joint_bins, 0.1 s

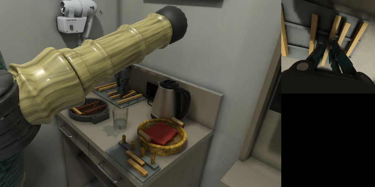R joints 107 15 57 83 112 66 -104, 823 36 44, -1 0 -100, -30 -95 1, 16. Torso joints 549. Base. Camera -60 -589 528, 79 45 -42, 51 -86 5

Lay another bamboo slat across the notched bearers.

128 128 128 128 128 128 128 1 128 128 128 128
